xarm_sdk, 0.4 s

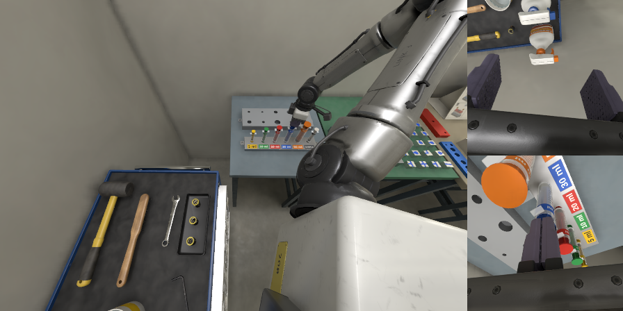R 75 -613 165, 0 0 -100, 3 100 0, 0. L 378 367 599, 0 0 -100, 0 100 0, 94. Base. Head -71 60. Camera 182 -63 703, 16 -48 -86, -95 -32 0
right.set_servo_cartesian([75.1, -613.2, 164.9, 179.9, -0.2, 178.3])
right.set_gripper_position(0)
left.set_servo_cartesian([377.9, 367.3, 598.8, -180.0, 0.0, -180.0])
left.set_gripper_position(850)
base.move(0.0, 0.0, 0.0)
head.move(-71.1, 59.6)

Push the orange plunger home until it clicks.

right.set_servo_cartesian([29.1, -629.9, 182.3, 180.1, -0.2, 178.3])
right.set_gripper_position(45)
left.set_servo_cartesian([377.8, 366.6, 599.0, -180.0, 0.0, -180.0])
base.move(-0.1, -0.1, 0.0)
head.move(-71.0, 59.6)
